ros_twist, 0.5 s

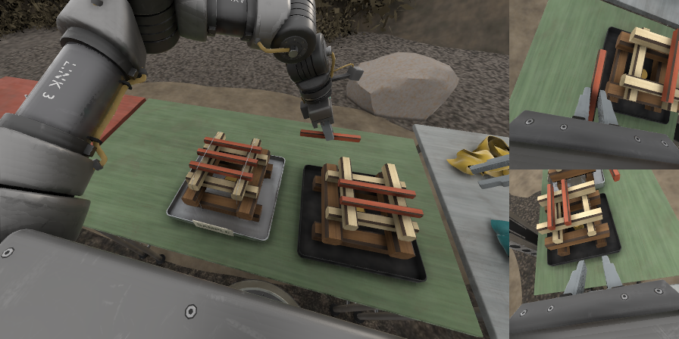R 478 -402 182, -2 65 -76, 100 3 0, 30. L 564 -84 161, 4 -47 -88, -100 -8 0, 15. Base. Camera 123 17 522, 59 15 -79, 24 -97 0

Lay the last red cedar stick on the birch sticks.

right_twist: {linear: {x: 0.003, y: -0.010, z: -0.005}, angular: {x: 0.00, y: 0.00, z: 0.00}}
right_gripper: {position: 0.030}
left_twist: {linear: {x: -0.169, y: -0.173, z: 0.039}, angular: {x: 0.00, y: 0.01, z: -0.07}}
left_gripper: {position: 0.007}
cmd_vel: {linear: {x: 0.000, y: 0.000}, angular: {z: 0.000}}
